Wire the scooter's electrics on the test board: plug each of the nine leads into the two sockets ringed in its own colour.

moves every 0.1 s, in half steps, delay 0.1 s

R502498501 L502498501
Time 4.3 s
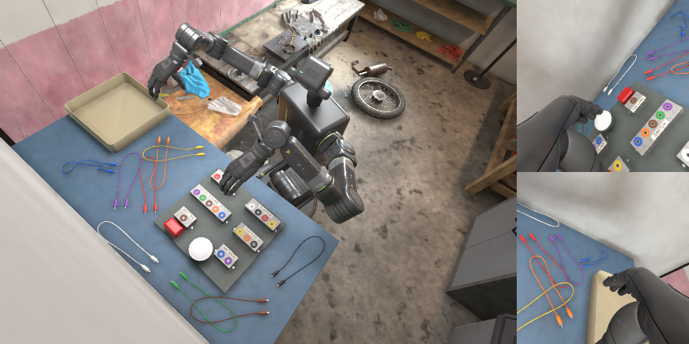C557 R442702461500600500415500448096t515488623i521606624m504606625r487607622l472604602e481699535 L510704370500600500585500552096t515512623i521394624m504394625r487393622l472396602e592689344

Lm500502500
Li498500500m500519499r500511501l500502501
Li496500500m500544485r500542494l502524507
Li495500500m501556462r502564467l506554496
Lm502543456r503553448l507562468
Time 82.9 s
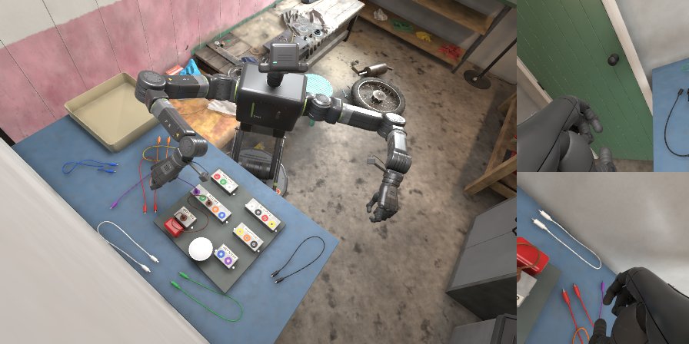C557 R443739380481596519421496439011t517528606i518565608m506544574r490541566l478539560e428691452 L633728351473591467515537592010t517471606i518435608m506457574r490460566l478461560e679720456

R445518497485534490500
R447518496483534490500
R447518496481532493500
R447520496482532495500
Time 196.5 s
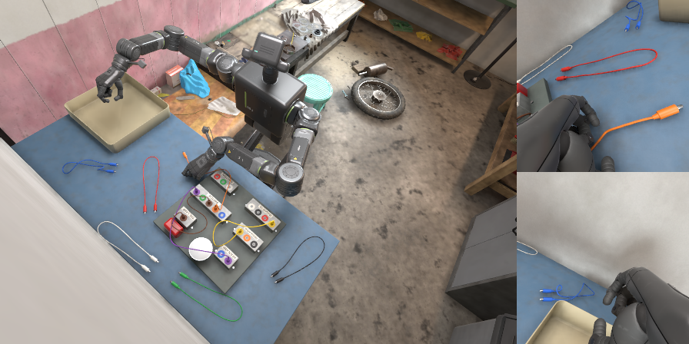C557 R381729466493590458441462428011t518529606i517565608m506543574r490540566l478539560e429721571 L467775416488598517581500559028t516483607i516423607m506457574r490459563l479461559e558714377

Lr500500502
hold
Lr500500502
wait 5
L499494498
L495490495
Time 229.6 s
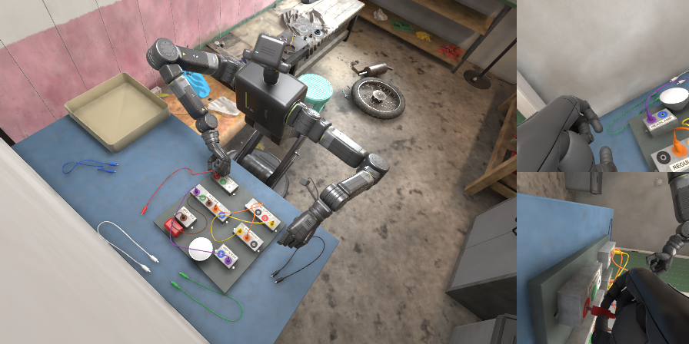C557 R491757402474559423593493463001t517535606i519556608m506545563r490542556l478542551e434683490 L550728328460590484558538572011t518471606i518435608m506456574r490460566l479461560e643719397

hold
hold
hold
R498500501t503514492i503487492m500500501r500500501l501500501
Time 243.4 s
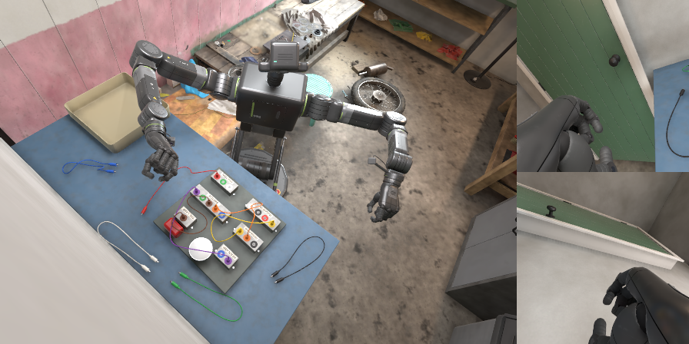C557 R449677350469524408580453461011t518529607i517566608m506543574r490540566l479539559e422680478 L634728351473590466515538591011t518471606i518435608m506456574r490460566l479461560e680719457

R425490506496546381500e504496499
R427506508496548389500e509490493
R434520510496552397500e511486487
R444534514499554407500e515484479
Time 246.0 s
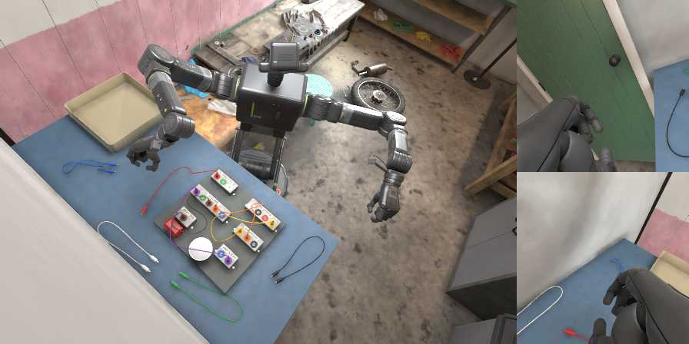C557 R432713379487592463405500532011t518529607i517566608m506543574r490540566l479539559e434672463 L634728351473590466515538591011t518471606i518435608m506456574r490460566l479461560e680719457

R490558488e482536480
R487580483e485538475
R488588478500500500500
R488586478e486548471
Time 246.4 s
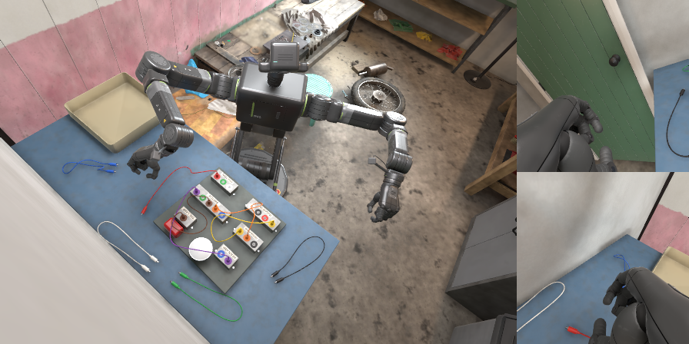C557 R430725377487592463405500532011t518529607i517566608m506543574r490540566l479539559e431678459 L634728351473590467515538591011t518471606i518435608m506456574r490460566l479461560e680719457

R488586480
R486588481e486554473
R488586480e489554474
R489586484e489560474
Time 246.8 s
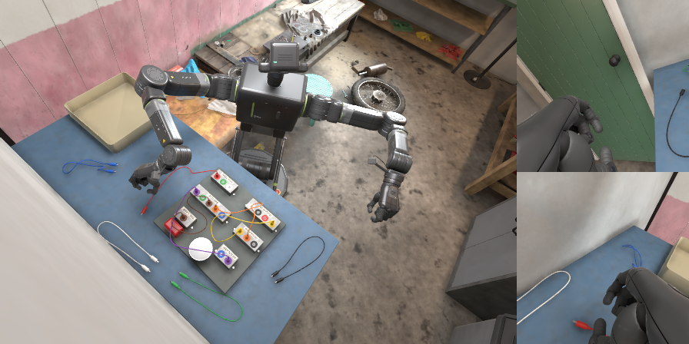C557 R428743371487592463405500532011t518529607i517566608m506543574r490540566l479539559e429688453 L634728351473590466515538591011t518471606i518435608m506456574r490460566l479461560e680719457

R492578488500500500500e490556480
R494564493e492546486
R498544499e497526490
R498524501
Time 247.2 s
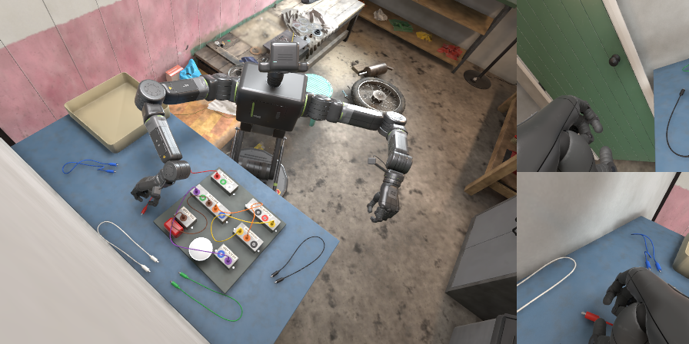C557 R426760368487592464405500532011t518529607i517566608m506543574r490540566l479539559e427699448 L634728351474590467515538591011t518471606i518435608m506456574r490460566l479461560e680719457

R501512502
hold
hold
hold
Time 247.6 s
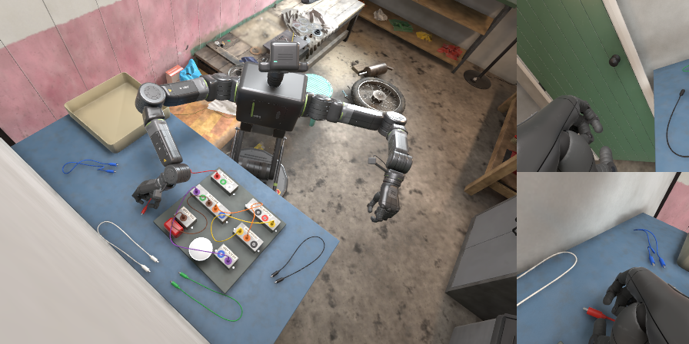C557 R426764368487592463405500532011t518529607i517566608m506543574r490540566l479539559e427701448 L634728351473590466515538591011t518471606i518435608m506456574r490460566l479461560e680719457

R490506501
R482514501
R477518500
R481518499
R488526501e492530500
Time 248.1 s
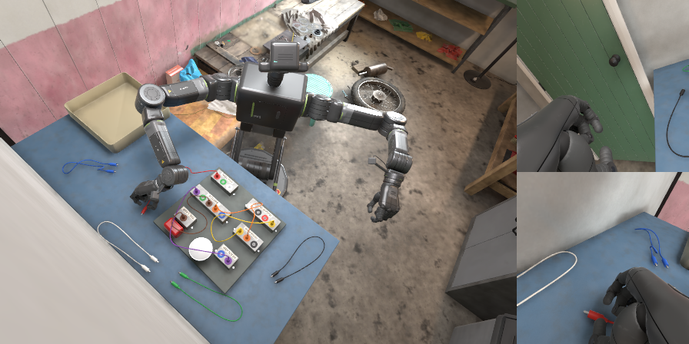C557 R424767368487592463405500532011t518529607i517566608m506543574r490540566l479539559e426702448 L634728351473590466515538591011t518471606i518435608m506456574r490460566l479461560e680719457

R494534502
R499534502
R501524502
R501518502
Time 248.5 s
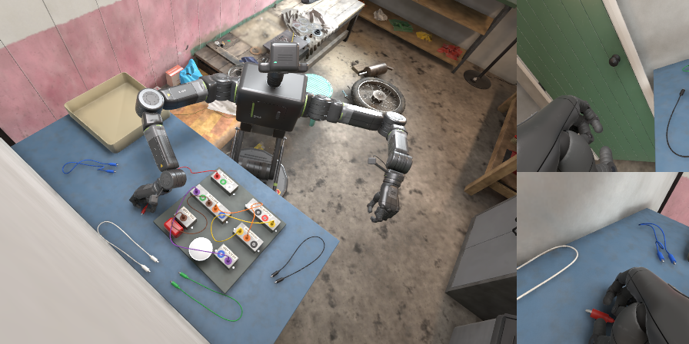C557 R422773368487592463405500532011t518529607i517566608m506543574r490540566l479539559e425708447 L634728350474590466515538591011t518471606i518435608m506456574r490460566l479461560e680719457

R499512502
R499506502
hold
hold
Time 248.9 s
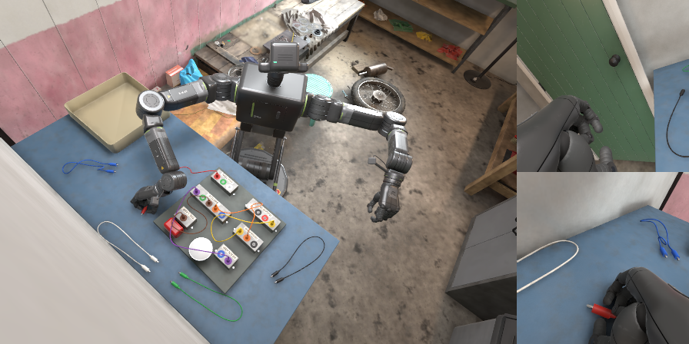C557 R422777368487592463405500532011t518529607i517566608m506543574r490540566l479539559e425709447 L634728351473590466515538591011t518471606i518435608m506456574r490460566l479461560e680719457

Rt500505500i501495500
R499498502
Ri501495500
Ri501495500
Ri500495500
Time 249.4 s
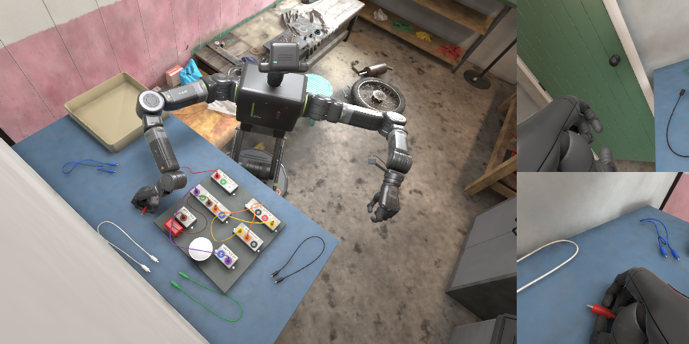C557 R422777368487592463405500532004t518533607i518561608m506543574r490540566l479539559e425709447 L634728351473590466515538591011t518471606i518435608m506456574r490460566l479461560e680719457

R500496500t499501500i500495500
R500492500t500499499i500499499
R501484502500498500500t501502498i501497498m500500498r500500499l500500499
R501474502501496502500t501506496i501495496m500500497r500500497l501500497
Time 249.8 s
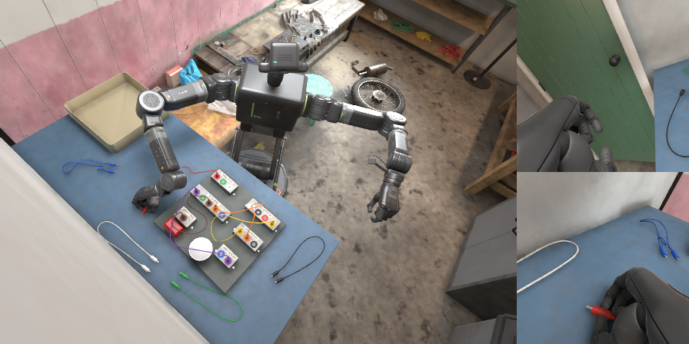C557 R422776368487592463405500532002t517533607i518557609m506543574r490540566l479539559e425709447 L634728351473590466515538591011t518471606i518435608m506456574r490460566l479461560e680719457

R502462501501494504500i501494496m500500497
R506452500503486510500t500508497i501493497m500500497r500500497
R511444501506478515500m500500497r500500497l501500498e502468508
R515440500507474519500m500500497l500500498e504466507
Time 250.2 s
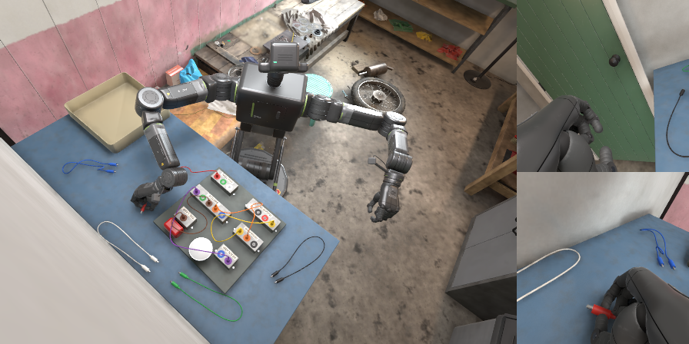C557 R423769368486592464404496527000t518535605i519556607m507543571r490540563l479539557e425706448 L634728351473590466515538591011t518471606i518435608m506456574r490460566l479461560e680719457

R520438498506472521500i501493497m500500497r500500497l500500498e505470509
R522436498506470523500m500500497r500500497l500500498e505468509
R525436499506470523500e508466506
R525436499506470523500m500500497r500501497l500501498
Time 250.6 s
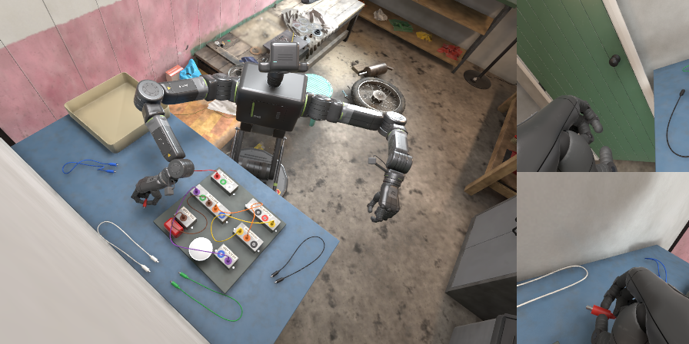C557 R427756367479591465402480506000t517535606i519556608m507543567r490540559l479539554e426699450 L634728351473590466515538591011t518471606i518435608m506456574r490460566l479461560e680719457

R525438499506472521500
R527444499508472521500
R532448497508470523500m500501498r499501499l500501499
R541458497506470523500e511472503
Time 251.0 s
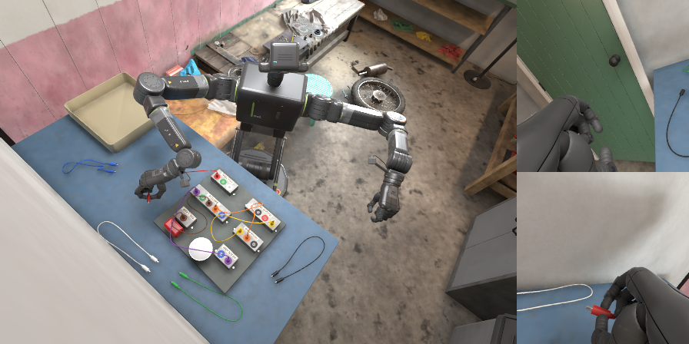C557 R432743367472589464408465484000t517535606i519556608m507543564r491541557l479540552e426693453 L634728351473590466515538591011t518471606i518435608m506456574r490460566l479461560e680719457

R549468497506470521500e516472498
R557476497506470521500r500502499l500501499
R563484495506470521500
R565488494508470523500
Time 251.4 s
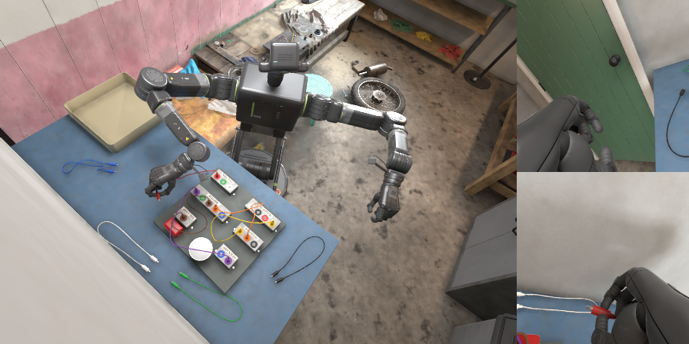C557 R442736365466586461421452463001t517535606i519556608m507544563r490542556l478541551e429688452 L634728351473590466515538591011t518471606i518435608m506456574r490460566l479461560e680719457

R565490494508470523500e526480482
R563490495506470521500e527478484
R565490496506470521500e518494483
R565488496506470521500e515506479
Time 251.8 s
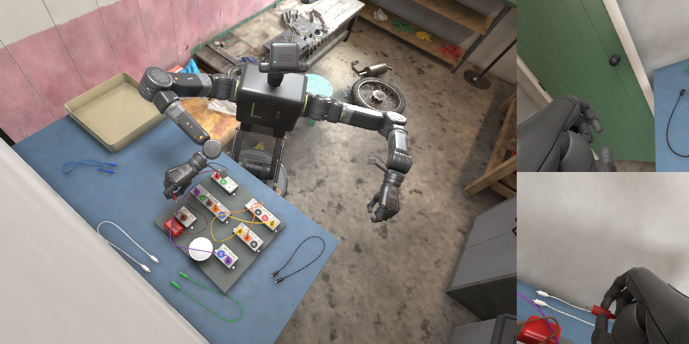C557 R456734364461582458440443445001t517535606i519556608m507544563r490543556l478542551e434684449 L634728350473590467515538591011t518471606i518435608m506456574r490460566l479461560e680719457

R563494495508472521500
R563494495508470521500
R565492494506470521500
R563492497506470521500e530478488
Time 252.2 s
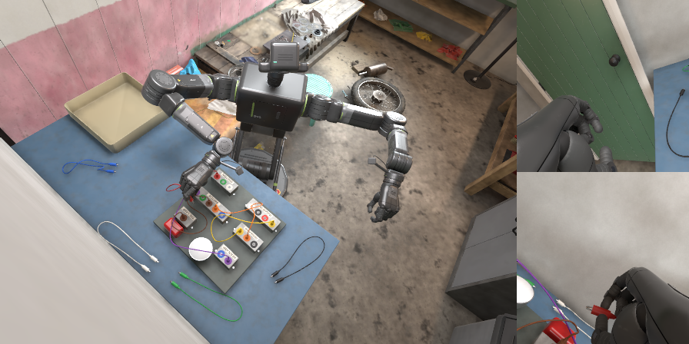C557 R468733363458578454460438432001t517535606i519556608m507544563r490543556l478542551e438683445 L634728351474590467515538591011t518471606i518435608m506456574r490460566l479461560e680719457

R565496496506470521500
R563496497506470521500
R565498494508470523500
R563498495508470523500e532484487
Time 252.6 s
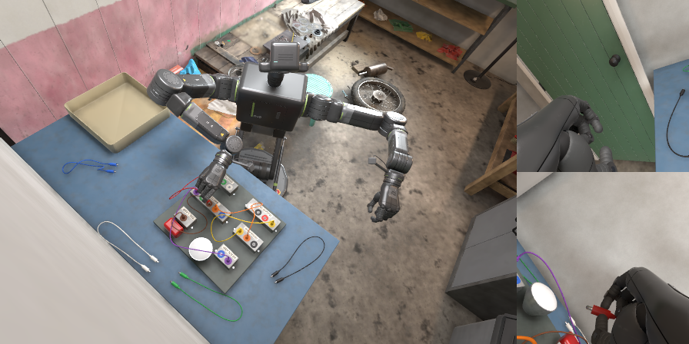C557 R484732361456573447489437423001t517535606i519556608m507544563r490543556l478542551e444680442 L634728351473590466515538591011t518471606i518435608m506456574r490460566l479461560e680719457

R565498494506470521500e534482488
R563500497506470521500e532484489
R563502497508470521500e530490488
R563500497506470521500e530488489
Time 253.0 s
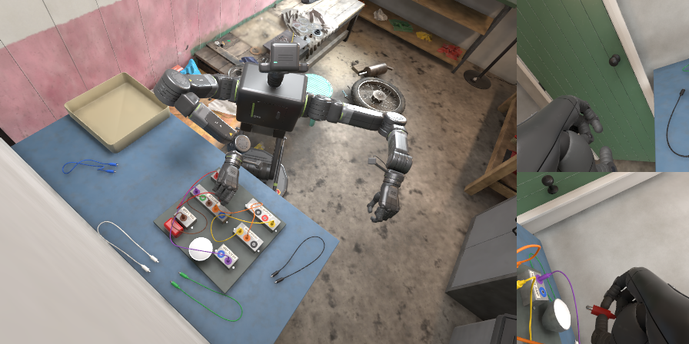C557 R498732359456568441517442420001t517535606i519556608m507544563r490543556l478542551e451676439 L634728351473590467515538591011t518471606i518435608m506456574r490460566l479461560e680719457

R563502495506470521500e532488489
R563504495506470521500
R561504495508470521500
R562506497508470521500
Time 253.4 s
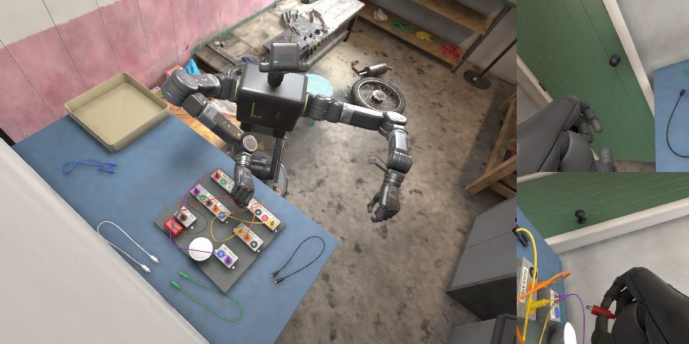C557 R513732358459564435543451424001t517535606i519556608m507544563r490543556l478542551e458674437 L634728351473590466515538591011t518471606i518435608m506456574r490460566l479461560e680719457

R561504495506470521500e537488492
R563506497506470521500e537492490
R561508495508470521500e520512482
R557512497508470521500e508526477
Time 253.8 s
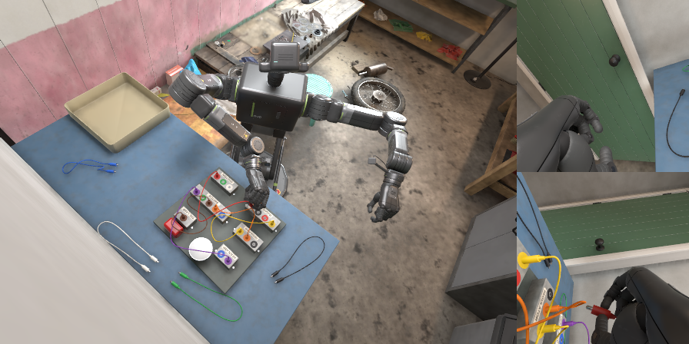C557 R526734357464561430566463434001t517535606i519556608m507544563r490543556l478542551e465672435 L634728351473590466515538591011t518471606i518435608m506456574r490460566l479461560e680719457

R551516496506470521500e506530476
R539526499506470521500e506530478
R529534500506470521500e497532480
R515540500507474519500e488538480
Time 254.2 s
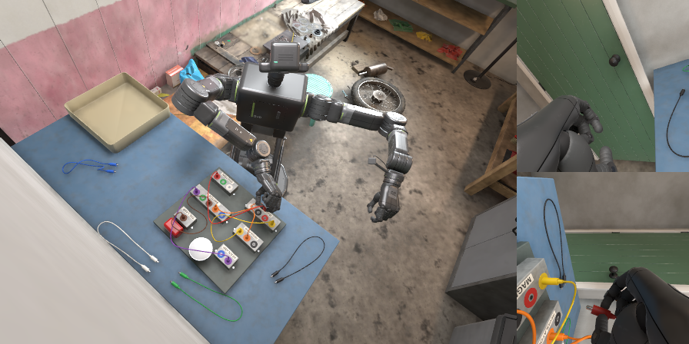C557 R538738355469560426583479449001t517535606i519556608m507544563r490543556l478542551e466678431 L634728350474590466515538591011t518471606i518435608m506456574r490460566l479461560e680719457

R504540501506480515500e484540481
R501534502503486510500
R499524504502490506500
R499514502
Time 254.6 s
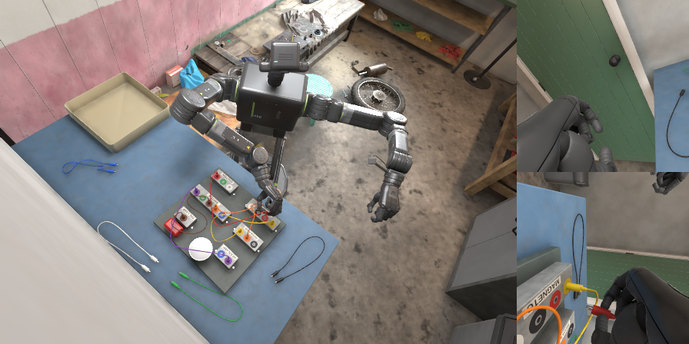C557 R540746355474559424592490461001t517535606i519556608m507544563r490543556l478542551e464685427 L634728350473590466515538591011t518471606i518435608m506456574r490460566l479461560e680718457

R499502502
R497498503500500500500
hold
R499500502
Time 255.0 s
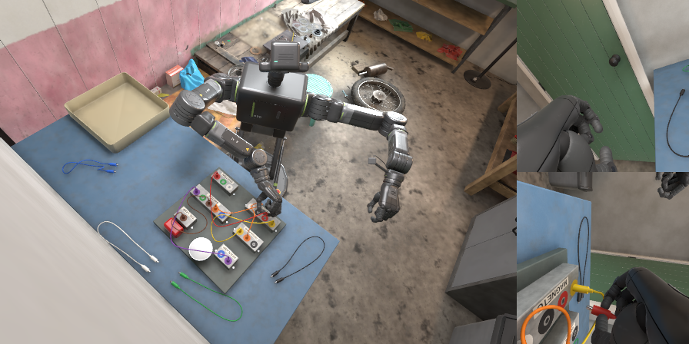C557 R541749355475559423593492464001t517535606i519556608m507544563r490543556l478542551e464686427 L634728351473590466515538591011t518471606i518435608m506456574r490460566l479461560e680718457

R499516502
R498532501
R498532501
R499524502
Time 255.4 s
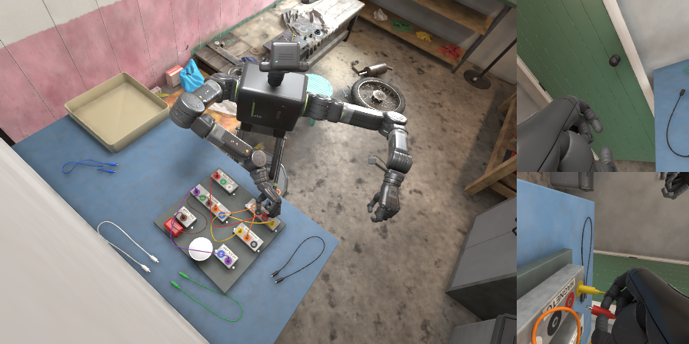C557 R540752355475559423593493464001t517535606i519556608m507544563r490543556l478542551e463689425 L634728351473590466515538591011t518471606i518435608m506456574r490460566l479461560e680718457

R499516504
R499510502
R499506502
R499504504
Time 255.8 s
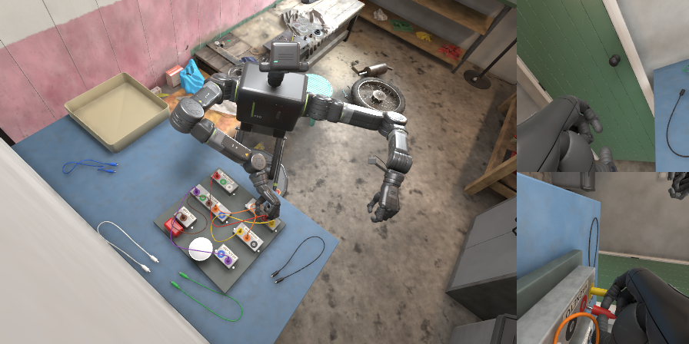C557 R540757355475559423593492464001t517535606i519556608m507544563r490543556l478542551e463693424 L634728351473590466515538591011t518471606i518435608m506456574r490460566l479461560e680718457

R500502508
R501502510
R504500513i502492496m500501500
R502500514
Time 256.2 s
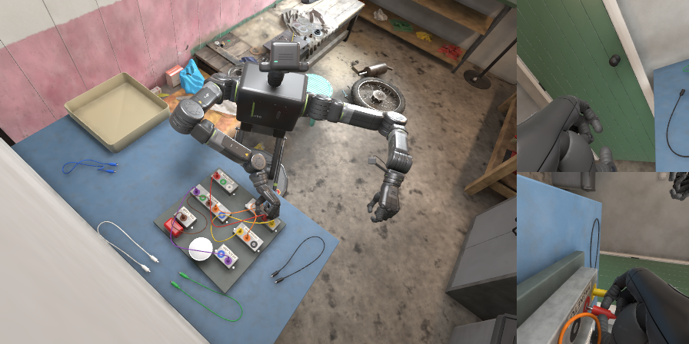C557 R541758356475559423593492464001t517535606i519556608m507544563r490543556l478542551e463693424 L634728351473590466515538591011t518471606i518435608m506456574r490460566l479461560e680718457

R500500508e508494500
R498500501
hold
hold
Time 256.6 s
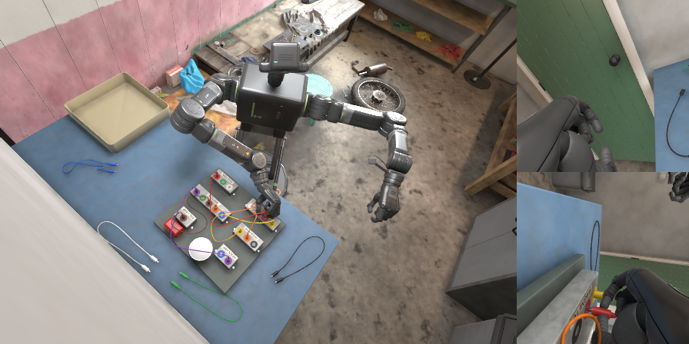C557 R541758357475559423593492464001t517535606i520556608m507545563r490543556l478542551e464693424 L634728351473590467515538591011t518471606i518435608m506456574r490460566l479461560e680719457

hold
R498500501t502511495i501489494r500500501l500500501
R498502501t503519489i503481487m500499502r500499501l501499501
R496506501t505527481i505475479m500499501
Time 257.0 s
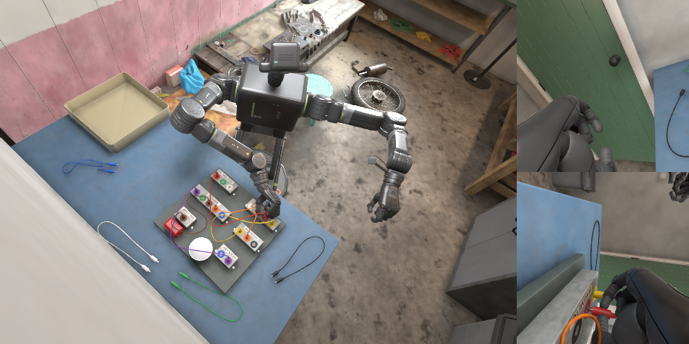C557 R541758357475559423593492464001t517535606i520556608m507545563r490543556l478542551e464693424 L634728351473590466515538591011t518471606i518435608m506456574r490460566l479461560e680719457

R497510503l501500500
R499514502i506474479m500500499
R499518504r500501499l500501499
R500520506
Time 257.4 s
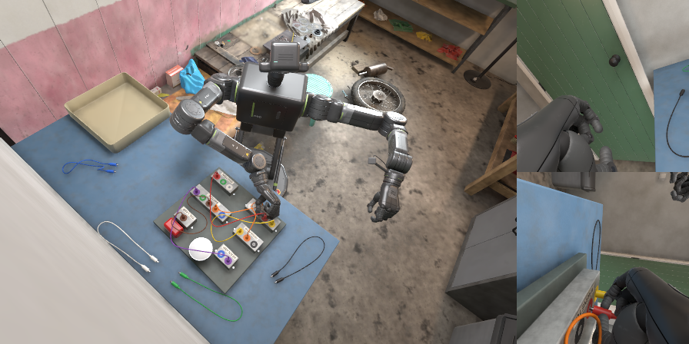C557 R541759357475559423593492464000t516536606i518557609m507544564r490542557l479541552e464694423 L634728351473590466515538591011t518471606i518435608m506456574r490460566l479461560e680719457

R500524506
R499528504
R499530504
Rt507526481i507473477
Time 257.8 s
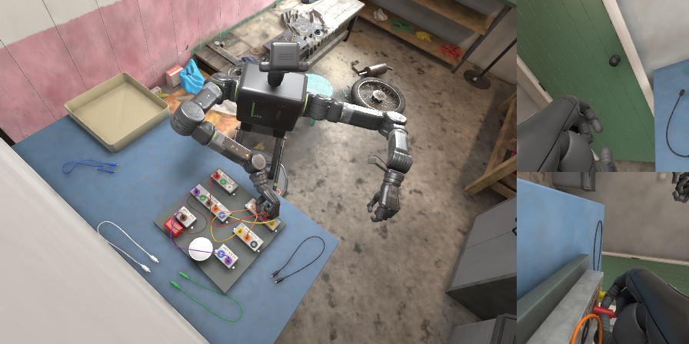C557 R541760357475559423593492464000t515537605i518557609m507545563r490543556l478542551e463696423 L634728351473590466515538591011t518471606i518435608m506456574r490460566l479461560e680719457

hold
R498516501
R498510501
R498502501
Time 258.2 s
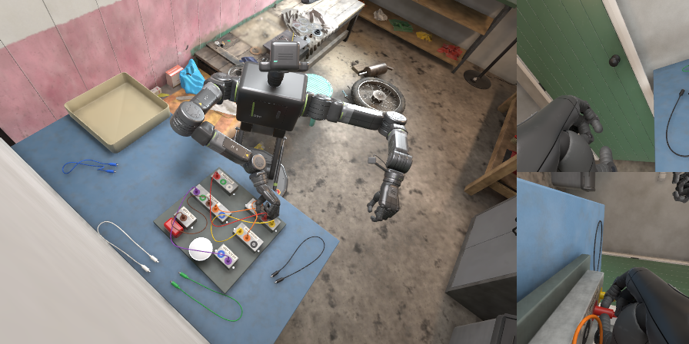C557 R541760358475558423593492464000t515537605i518557609m507545563r490543556l478542551e463696423 L634728351473590466515538591011t518471606i518435608m506456574r490460566l479461560e680719457

R498496501
hold
R498496501
hold
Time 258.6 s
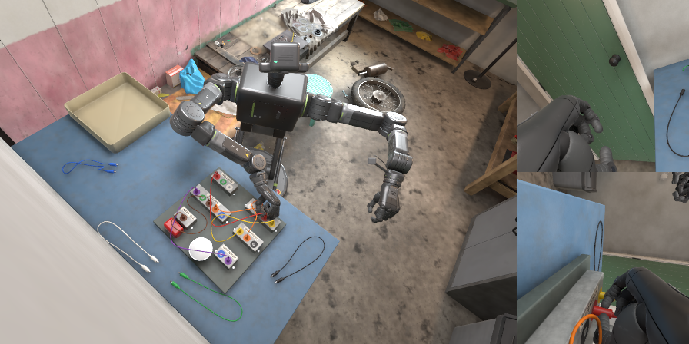C557 R541760357475559423593493464000t516536606i518557609m507545563r490543556l478542551e463695423 L634728350473590467515538591011t518471606i518435608m506456574r490460566l479461560e680719457

hold
Rt505524483i506475480m500500501r499500501l500500501
Rt503513494i503487490m500499505r499500503
Rt502499500i500502497m500501507r500496506l501498504
R499498502t501493501i499508499m500499510r500497508l501497507
Rt501491501i499509499
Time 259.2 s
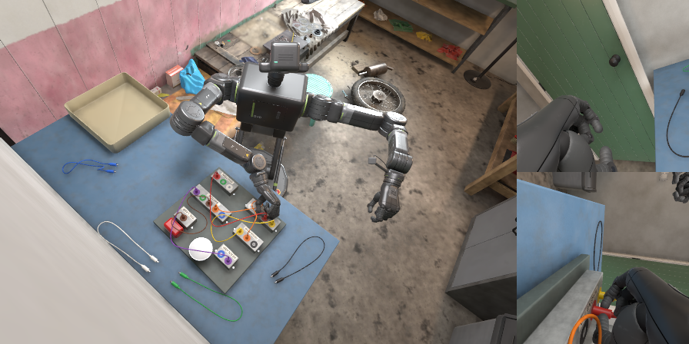C557 R541760357475559423593493464000t517536606i519557608m507544567r490542559l478542552e463695423 L634728351473590466515538591011t518471606i518435608m506456574r490460566l479461560e680719457

Rt501491501i499508500r500500504
Rt500497500i499503500r500500502l500500502
Rr500500502
Rt500502500i500499501
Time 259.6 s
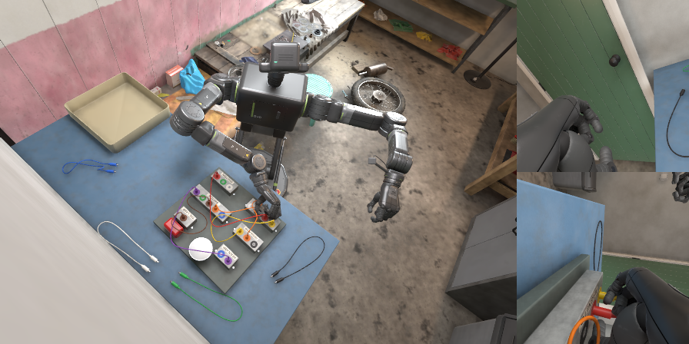C557 R541760357475559423593492464012t518528607i517566607m507543574r490540566l479539559e463695423 L634728351473590466515538591011t518471606i518435608m506456574r490460566l479461560e680719457

hold
R500490508t500501500i500499500
R503474520501502498500
R508446527505504495500e505454517
R508414529509510489500e508432529
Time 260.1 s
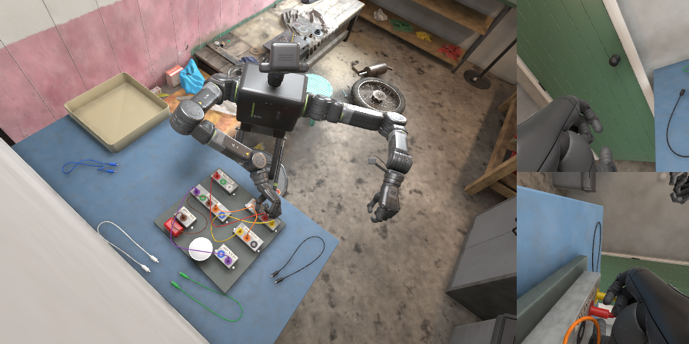C557 R542758359475560424593492464010t518529607i517565608m507543574r490540566l479539559e463693424 L634728350473590467515538591011t518471606i518435608m506456574r490460566l479461560e680719457

R492400525512512484500e493428541
R460408520516514481500e465438553
R427434514517514481500
R404468512516514483500
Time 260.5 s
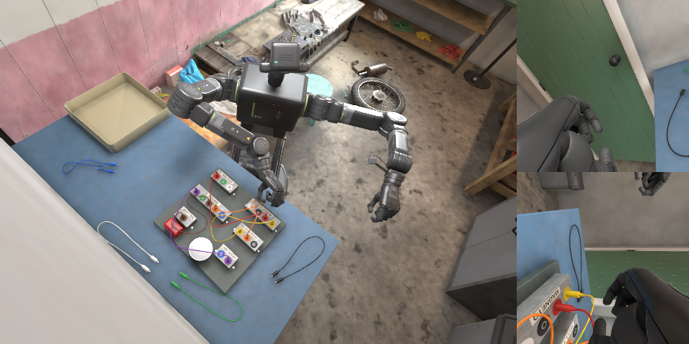C557 R539740364476568431588486455010t518529607i517565608m507543574r490540566l479539559e460679432 L634728351473590466515538591011t518471606i518435608m506456574r490460566l479461560e680719457

R391490510515512486500
R388496506513512486500e421508559
R388496506513512486500e428508564
R386496507513512486500e433510566
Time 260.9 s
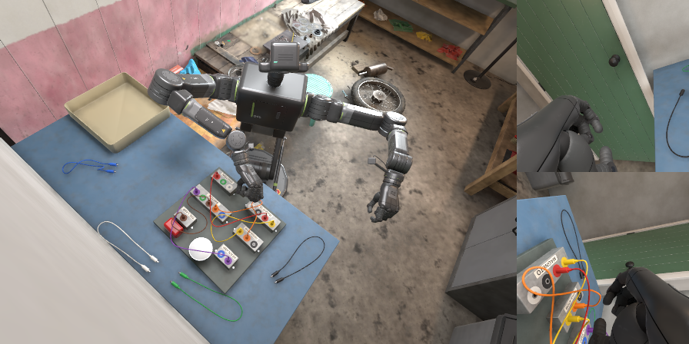C557 R518736366479578441582482446010t518529607i517565608m507543574r490540566l479539559e442679444 L634728350474590466515538591011t518471606i518435608m506456574r490460566l479461560e680719457

R386498507514512484500
R387498504514512484500e439534558
R387498504513512486500e445542555
R385498505513514486500e451540555
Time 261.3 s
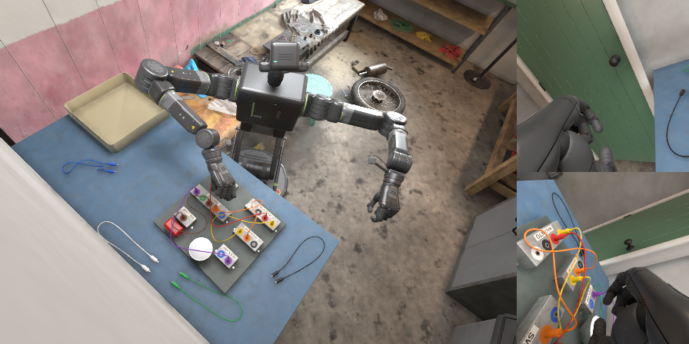C557 R494736367484586451575478437010t518529607i517565608m507543574r490540566l479539559e428684458 L634728351473590466515538591011t518471606i518435608m506456574r490460566l479461560e680719457

R388498508513512486500e459538553
R387498511515512486500e464538549
R385502513515512486500e467542546
R388504517513512486500e472544541
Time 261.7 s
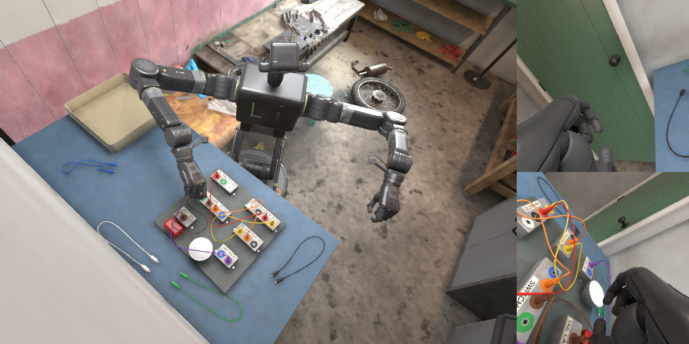C557 R470737368489592461566478428010t518529607i517565608m507543574r490540566l479539559e418693470 L634728351473590466515538591011t518471606i518435608m506456574r490460566l479461560e680719457

R389508520513512486500e477540537
R391510526515512486500e481536536
R394510529513512486500e485530535
R396512535513512486500e487530535
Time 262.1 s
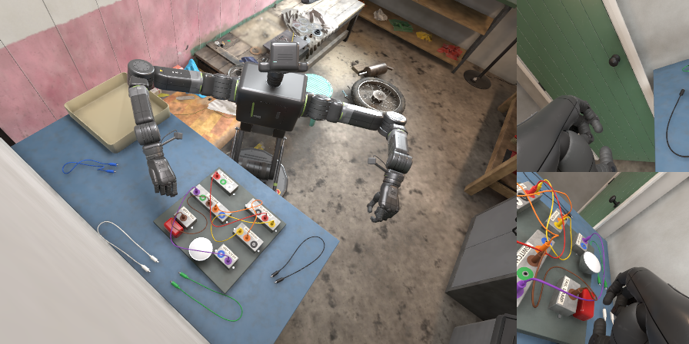C557 R447738372496596472557479421010t518529607i517565608m507543574r490540566l479539559e413701478 L634728351473590466515538591011t518471606i518435608m506456574r490460566l479461560e680719457

R395516542513512486500e489528534
R399516547514512484500
R400514553514512484500
R406514557513512486500
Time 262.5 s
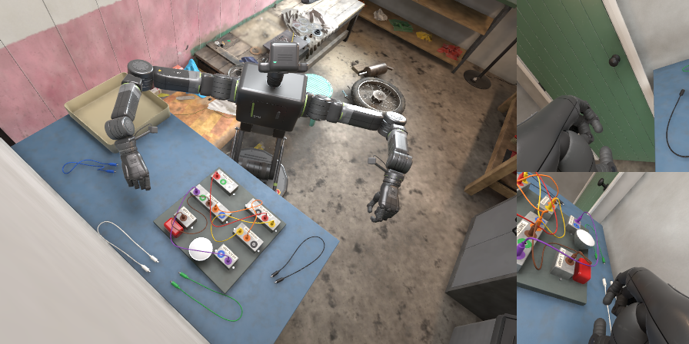C557 R425742380505598481547481414010t518529607i517565608m507543574r490540566l479539559e410708486 L634728351473590466515538591011t518471606i518435608m506456574r490460566l479461560e680719457

R409514561513512486500
R412516566515512486500
R414514572515512486500
R417514575515512486500
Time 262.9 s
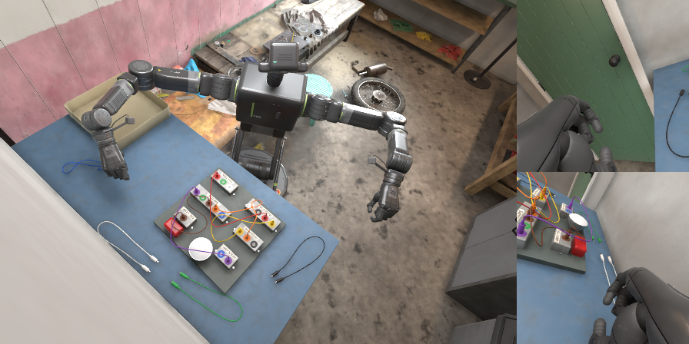C557 R408745391514598488539484409010t518529607i517565608m507543574r490540566l479539559e409713492 L634728351474590466515538591011t518471606i518435608m506456574r490460566l479461560e680719457

R420514576515512486500
R422514578513512486500e502504514
R426518579513512486500e502502508
R431526579515512486500
